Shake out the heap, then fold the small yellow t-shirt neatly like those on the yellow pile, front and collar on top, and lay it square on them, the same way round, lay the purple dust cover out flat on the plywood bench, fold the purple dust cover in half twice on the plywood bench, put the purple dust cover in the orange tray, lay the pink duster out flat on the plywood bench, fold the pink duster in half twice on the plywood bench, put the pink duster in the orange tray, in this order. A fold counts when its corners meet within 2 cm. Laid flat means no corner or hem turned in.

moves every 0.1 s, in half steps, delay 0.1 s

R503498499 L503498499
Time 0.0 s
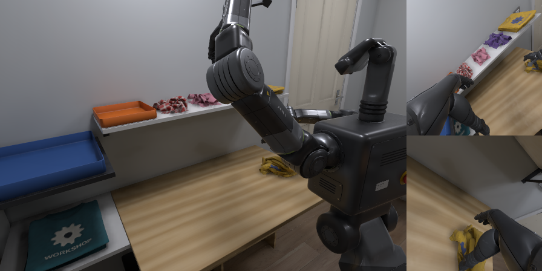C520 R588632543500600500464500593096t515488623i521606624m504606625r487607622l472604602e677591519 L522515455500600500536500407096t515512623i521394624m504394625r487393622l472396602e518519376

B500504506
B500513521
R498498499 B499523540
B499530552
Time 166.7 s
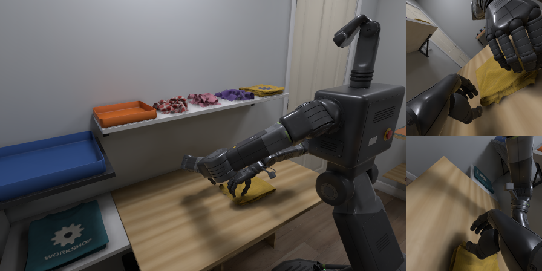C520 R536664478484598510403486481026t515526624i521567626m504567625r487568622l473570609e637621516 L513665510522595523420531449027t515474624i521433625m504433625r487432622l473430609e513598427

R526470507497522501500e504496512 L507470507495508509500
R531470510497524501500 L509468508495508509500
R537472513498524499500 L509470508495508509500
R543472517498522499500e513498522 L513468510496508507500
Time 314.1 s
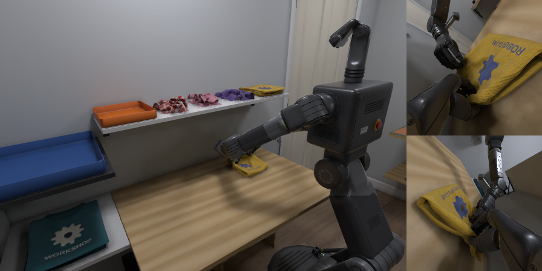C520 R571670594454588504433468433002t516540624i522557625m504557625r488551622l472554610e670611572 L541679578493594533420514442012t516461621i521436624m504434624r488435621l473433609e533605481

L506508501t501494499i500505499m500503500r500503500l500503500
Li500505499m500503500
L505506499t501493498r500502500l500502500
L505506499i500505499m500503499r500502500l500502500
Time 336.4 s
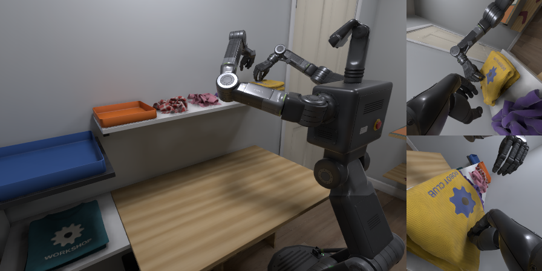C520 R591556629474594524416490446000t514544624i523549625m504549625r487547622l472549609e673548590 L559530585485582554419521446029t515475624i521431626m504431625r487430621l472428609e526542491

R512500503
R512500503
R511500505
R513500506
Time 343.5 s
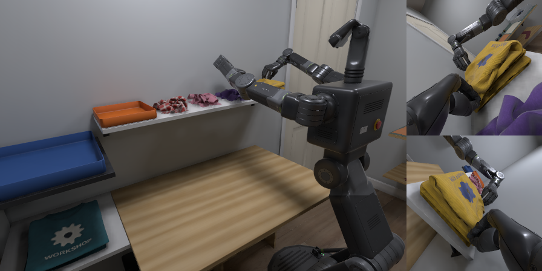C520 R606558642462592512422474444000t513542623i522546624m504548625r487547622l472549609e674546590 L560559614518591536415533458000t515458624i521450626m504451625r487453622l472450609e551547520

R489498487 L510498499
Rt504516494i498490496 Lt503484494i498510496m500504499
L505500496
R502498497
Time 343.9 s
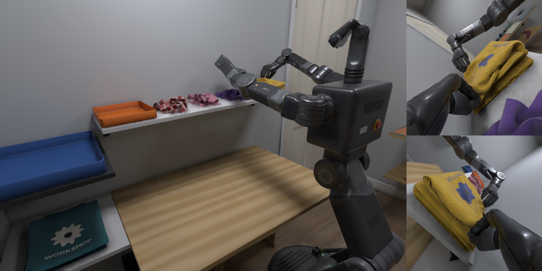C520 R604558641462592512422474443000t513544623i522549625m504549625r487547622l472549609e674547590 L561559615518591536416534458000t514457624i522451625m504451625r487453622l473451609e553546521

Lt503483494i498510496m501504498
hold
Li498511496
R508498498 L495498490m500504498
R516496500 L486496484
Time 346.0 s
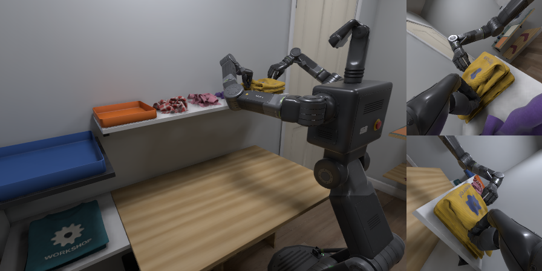C520 R613557630462592512422474444000t513544623i522548625m504550625r487547622l472549609e693559593 L568558603519591536416533458000t513457624i521452625m504451625r487454621l473451609e537556509

hold
R500498496
hold
hold
hold
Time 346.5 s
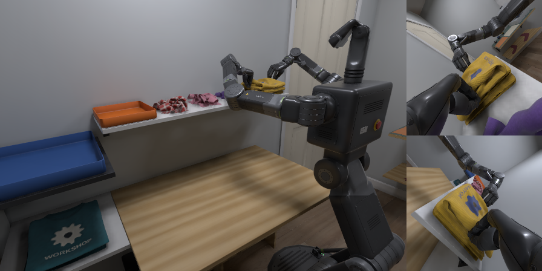C520 R613557629462592511422474444000t513544623i522548625m504550625r487547622l472549609e692559593 L569558603519591536416534458000t513457624i521452625m504451625r487454621l473451609e537556510

hold
L499498497
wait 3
R514494504 L485492486
R529490511 L471486475i499510496m500504498r500499500
R538474511506506501500t503507497i499497499m500501499r500505501l499505501 L461468464503494507500t503491497i500503499m500499499r500494501l499495501
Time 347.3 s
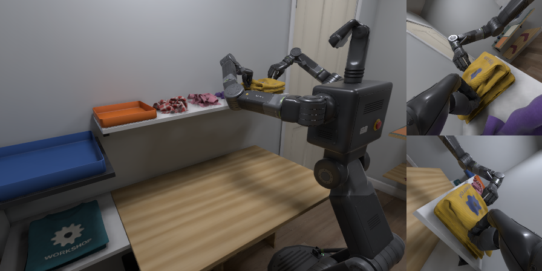C520 R614557630462592511422474444000t513544623i522548625m504550625r487547622l472549609e693559593 L567557602518591536416534458000t513457624i521452625m504451625r487454621l473451609e537556509

R538458502512512503500t502493500i500509501m500510500r500510500l499511501 L463452461506486513500t502505500i500491501m500493499r500490500l498487501
R538440491516516505500t502483501i500516501m500515500r499522502l500518501e547480496 L471432459507482519500t502516500i500484501m500484500r499482500l499480501e475460461
R536430480516518505500t502483501i501517500m500512500r500515500l500513500 L478424459508480521500t502517501i500483500m500486501r501487500l500485500e479448461
R531434472517518503500t501488501i500513499m500509500r500511499 L482428456506478520500i500487499m500488501r501491500l501492499
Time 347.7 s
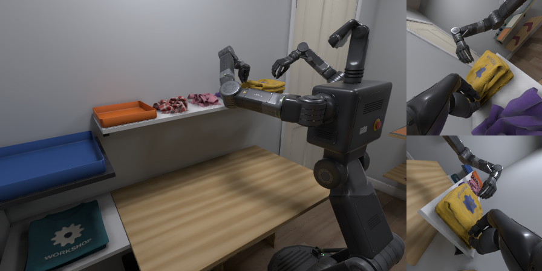C520 R622548631461589522418477448010t515534624i521557627m504561625r487562623l471563610e700557592 L559547595506591541417527451009t515465624i521442627m504441625r487440621l471436610e531552503

R524444468515520502500l501505499 L480442455506476518500t500505500r501495500l501497499
R519456465514522499500m500503500 L477452453505472515500
R516460463513524498500 L477456449503470514500
R516466458512524496500 L480460441503470514500
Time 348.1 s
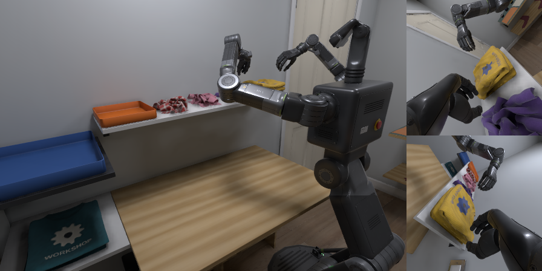C520 R627537626465586537411481459026t515526624i521567626m504567625r487568621l472570609e709553591 L555535586487589544424520438026t515473624i521432626m504433626r488433622l472430609e527543494

R521466454512524496500 L482464437503470514500
R523472451512524496500 L484470434503470514500
R525478452511524497500 L487476433502470513500
R519488460508520498500 L489484444501476510500
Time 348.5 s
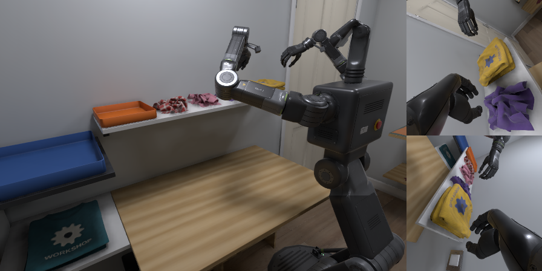C520 R632531617475583550404487474026t515526624i521567626m504567625r487568621l472570609e715550589 L550529574469586541438514423026t515473624i521432626m504432626r488432622l472430609e524538483

R515492472508514498500 L492492460500484507500
R507496485 L495496481500492504500
R501498494 Le501490491
L501498498
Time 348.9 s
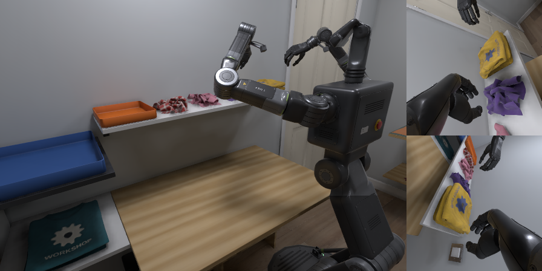C520 R635530613480581556402489482026t515526624i521567626m504567625r487568621l472570609e719548587 L548527567461584538445512417026t515473624i521432626m504432626r488432622l472430609e522536477

hold
hold
hold
hold
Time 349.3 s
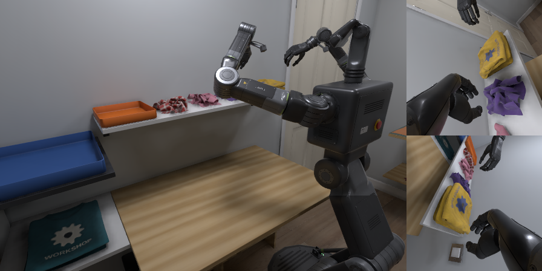C520 R634530613480581555402489481026t515526624i521567626m504567625r487568621l472570609e719548587 L549527567461584538445512417026t515473624i521432626m504432626r488432622l472430609e522535477

R502496497
hold
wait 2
R496498491497504505500 L492510498499498495500t500503501i500497500m500497500r500497500l500497500
R491498480495508509500 L483524497497496489500
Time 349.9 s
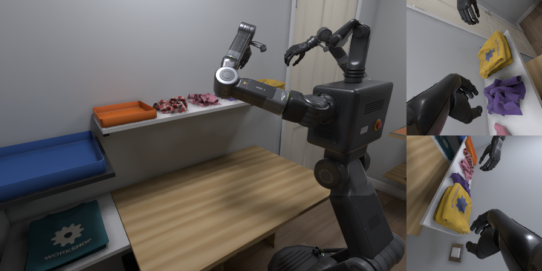C520 R635530613480581555402488482026t515526624i521567626m504567625r487568621l472570609e719548587 L548527567461584538445512417026t515473624i521432626m504432626r488432622l472430609e522535477

R484500469492512514500 L474540496496492484500t500503500
R478500463490514517500 L470548496494492480500
R476502459489514519500e511506497 L471552498493490477500
R477502458490514520500 L471554501494490475500
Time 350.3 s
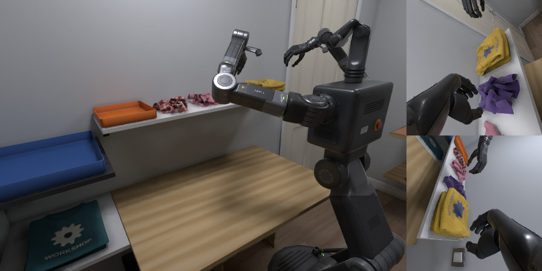C520 R631530607476582552403478491026t515526624i521567626m504567625r487568621l472570609e720549587 L543536567470590533451515414032t515477624i521429626m504430626r488430622l472427609e520540474

R476504455490516520500 L477556503494490475500
R474504454490516520500 L482556503492492479500
R470506453490518517500 L485556505492492483500
R468508452492520514500 L487556506492492490500
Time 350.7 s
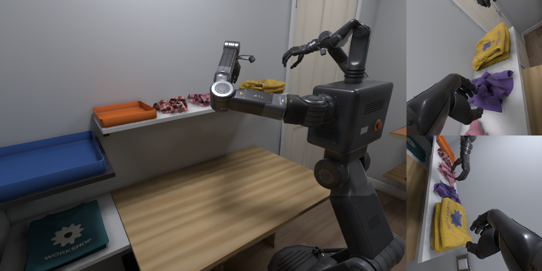C520 R625531598471582549407464504026t515526624i521567626m504567625r487568621l472570609e720550587 L539548568484595526460518410032t515477624i521429626m504430626r488430622l472427609e518547472

R466512449493522512500 L489558507493492493500
R466514449493520512500 L493556507493494493500
R472510457494516510500 L495544504494494494500
R479506469495512509500 L498530503495496497500e499502497
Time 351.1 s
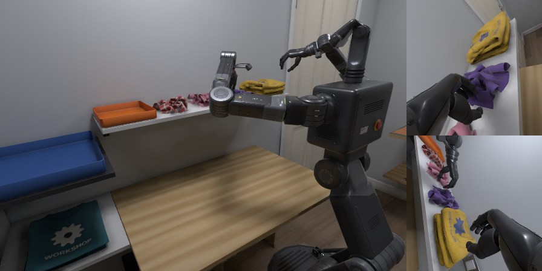C520 R618534588471582549412457519026t515526624i521567626m504567625r487568621l472570609e714548589 L537560569488597520465515407032t515477624i521429626m504430626r488430622l472427609e517553472

R492502483 L502514501497498498500e499500497
R500500493
hold
hold
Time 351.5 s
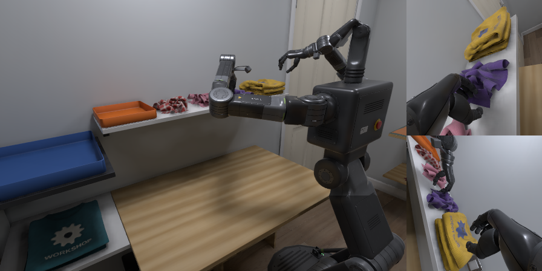C520 R616535585470582549414455524026t515526624i521567626m504567625r487568621l472570609e710546589 L537563569489598518467514407032t515477624i521429626m504430626r488430622l472427609e517553471

L501498498
hold
R501498498
R502500501
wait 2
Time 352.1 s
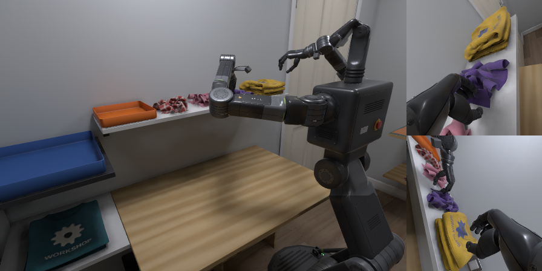C520 R616535586470582549414455523026t515526624i521567626m504567625r487568621l472570609e711546590 L537564570489598518467513407032t515477624i521429626m504430626r488430622l472427609e517553471

hold
L502500497t500499500i500501499
L502510497
L501520498m500501500
L501526498
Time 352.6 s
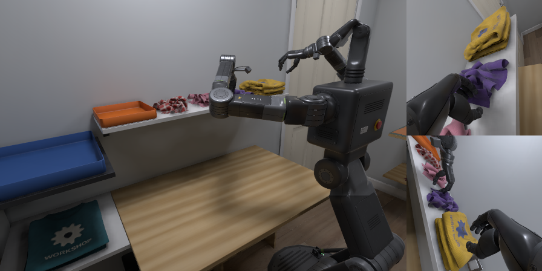C520 R616535586470582549414455523026t515526624i521567626m504567625r487568621l472570609e711546589 L537564569489598518467514407031t515476624i521430625m504430626r488430622l472427609e517554471

L501524498
L503516499
L503508499
hold
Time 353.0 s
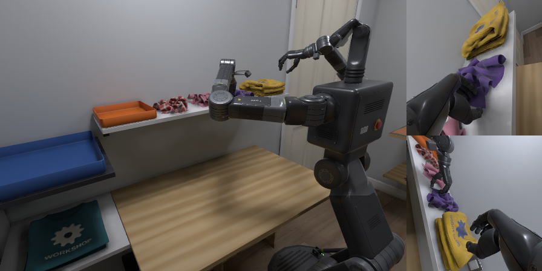C520 R616535586470582549414455523026t515526624i521567626m504567625r487568621l472570609e711546590 L537569569489598518467514407030t515476624i521431625m504430626r488430622l472427609e516556470

hold
L500506500t502501501
Lt501499501i500501501m500502500r500503500l500503500
L501506503t501498500i499500500r500506500l500506500
L502506504t501492498i500503499m500503499r500506500l500507500
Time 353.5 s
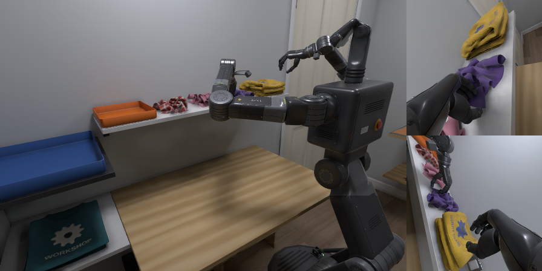C520 R616535586470582549414455523026t515526624i521567626m504567625r487568621l472570609e711547590 L537569569489598518467513407029t514475625i521431625m504431626r488431622l472429609e516556470

L503506507t502486497i500507499m500505499r500505500l500505500
L505504508t502487497i500506499m500504499
L503502507t502488497i500506499m500504499
L504500505t501491498i500506499m500504499r500503500l500503500
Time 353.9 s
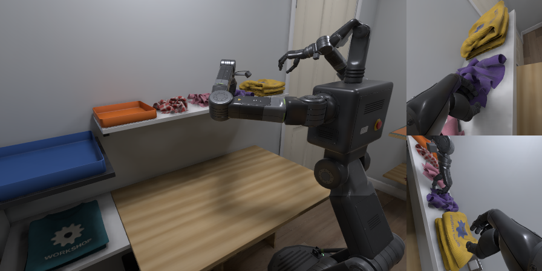C520 R616535586470582549414455523026t515526624i521567626m504567625r487568621l472570609e711547589 L537569571489598518467513407012t516463622i521437624m504436625r488437622l472435609e516556471

L505500503t500498500i500502500m500502500
L505500503t499505502i500499501r500503500l500503500
L503502502t500505502i500499501m500501501r500503500l501503500
L502502504t500503501
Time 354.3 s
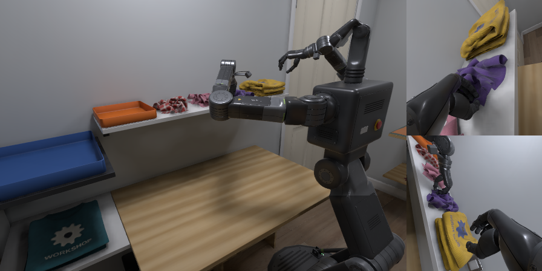C520 R616535586470582549414455523026t515526624i521567626m504567625r487568621l472570609e711546590 L538570572489598518467514407006t516460621i521440624m504439624r488440622l472438609e517556472

Lt500500501i500501500m500502500r500502500l500502500
L502504501t500497499i500503499m500503499r500502500l500502500
Lt501495499i500504499
Lt501493498i500504499m500503499
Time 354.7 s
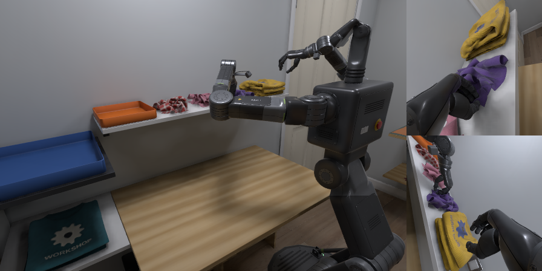C520 R616535586470582549414455523026t515526624i521567626m504567625r487568621l472570609e711547590 L538570572489598518467514407003t515459622i521441624m504441624r488443622l472441609e517556473

Lt501493498i500504499l500501500
Lt501493498i500505499m500502500r500501500
Lt501493498m500502500l500501500
Li499506499r500502500l500501500
Lt501492497i499506498m500503499l500502500
Li499507498r500502500
Li500507498l500502500
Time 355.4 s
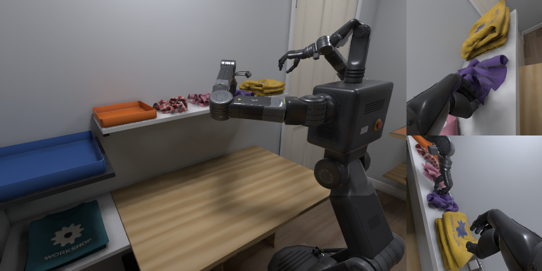C520 R616535586470582549414455523026t515526624i521567626m504567625r487568621l472570609e711547589 L538570572489598518467514407000t515457622i521442624m504444624r488445622l472443609e517556473

hold
Lt501491497r500501500
L502498497
L500484496m501503500
L501464494i499508497
L500442488t501495498i500506498m500502499r500501500l500501500
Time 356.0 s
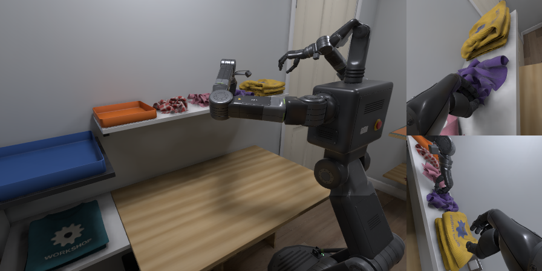C520 R616535586470582549414455523026t515526624i521567626m504567625r487568621l472570609e711547589 L538568572489598518467513407000t516457622i521442625m504445624r488447622l472445609e517556473

L500430484502498501500t500499500i500503499m500501500
L497430477508494502500
L498432473512490503500t500499500
L495434466514486504500i500503499
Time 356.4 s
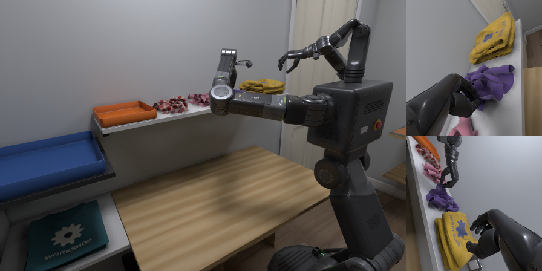C520 R616535586470582549414455523026t515526624i521567626m504567625r487568621l472570609e711546590 L537555569488597521469516406000t515457622i521442625m504445625r488448622l472446609e517551473

L495434462514486504500r500501500
L494436459514484504500l500501500
L494438459514484504500i499503499e498478461
L493440458515484502500
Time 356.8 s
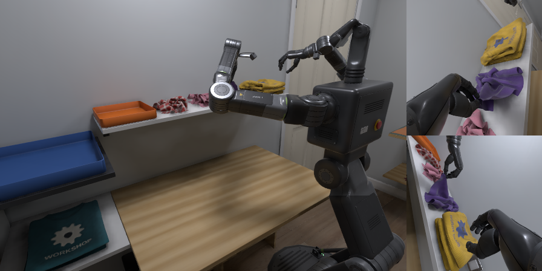C520 R616535586470582549414455523026t515526624i521567626m504567625r487568621l472570609e711546589 L536542562483594529479525406000t515458623i521443625m504446625r488449622l472446609e517548467

L493442458515486502500
L492442455516486500500
L493448458515486502500
L496460465511488502500
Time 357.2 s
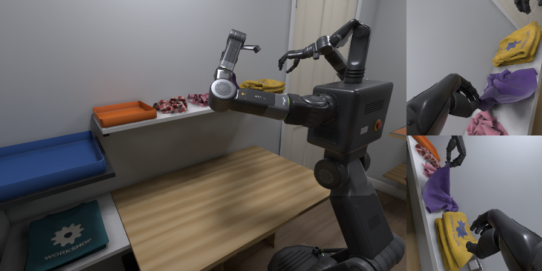C520 R616535586470582549414455523026t515526624i521567626m504567625r487568621l472570609e711547589 L533530554478590537489536407000t515458623i521443625m504446625r488449622l472447609e516544459

L498474476506492501500
L500486488
hold
hold
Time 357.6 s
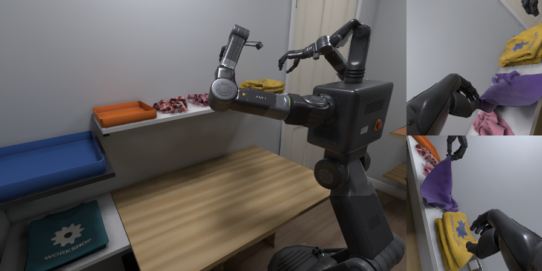C520 R616535586470582549414455523026t515526624i521567626m504567625r487568621l472570609e711547590 L532526550476588540493539408000t515458623i521443625m504446625r488449622l472447609e516543455

hold
hold
hold
L504498500
hold
